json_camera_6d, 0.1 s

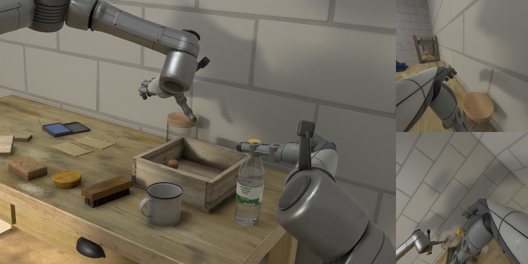R 125 14 723, -50 -27 82, 86 -5 51, 104, tips 9 -10 133, 25 112 135, 7 113 135, -11 113 131. L -67 -72 1272, 23 60 77, 73 42 -54, 104, tips 6 38 116, 25 -141 113, 6 -138 116, -12 -139 112. Camera 488, 6 -95 -32
{"right": {"position": [0.125, 0.014, 0.723], "rotation": [0.092, -0.962, -0.255, 0.859, -0.053, 0.510], "gripper": 0.104, "thumb": [0.009, -0.010, 0.133], "index": [0.025, 0.112, 0.135], "middle": [0.007, 0.113, 0.135], "ring": [-0.011, 0.113, 0.131]}, "left": {"position": [-0.067, -0.072, 1.272], "rotation": [0.646, -0.685, 0.336, 0.727, 0.419, -0.543], "gripper": 0.104, "thumb": [0.006, 0.038, 0.116], "index": [0.025, -0.141, 0.113], "middle": [0.006, -0.138, 0.116], "ring": [-0.012, -0.139, 0.112]}}

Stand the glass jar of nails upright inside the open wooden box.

{"right": {"position": [0.125, 0.014, 0.723], "rotation": [0.092, -0.962, -0.256, 0.859, -0.054, 0.509], "gripper": 0.104, "thumb": [0.009, -0.010, 0.133], "index": [0.025, 0.112, 0.135], "middle": [0.007, 0.113, 0.135], "ring": [-0.011, 0.113, 0.131]}, "left": {"position": [-0.067, -0.071, 1.273], "rotation": [0.646, -0.685, 0.337, 0.727, 0.418, -0.544], "gripper": 0.104, "thumb": [0.005, 0.039, 0.115], "index": [0.025, -0.140, 0.114], "middle": [0.006, -0.140, 0.115], "ring": [-0.012, -0.141, 0.111]}}
